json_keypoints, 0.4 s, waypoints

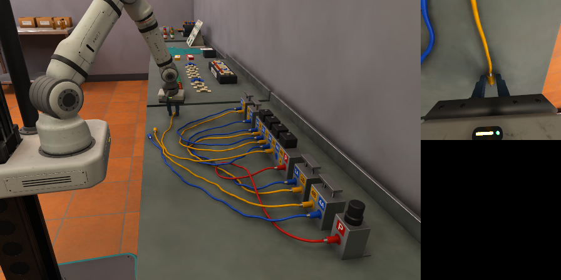R 438 400 866, 9 32 -94, -95 30 1, 23. Base. Camera 303 -938 1377, 20 88 -44, 98 -22 1
{"arm": {"points": [427.0, 361.7, 979.2, 458.9, 393.8, 866.0, 417.7, 406.9, 866.3]}, "base": [0.0, 0.0, 0.000]}

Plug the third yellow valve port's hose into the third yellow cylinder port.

{"arm": {"points": [427.0, 361.7, 979.2, 447.9, 397.3, 866.1, 428.9, 403.3, 866.2]}}
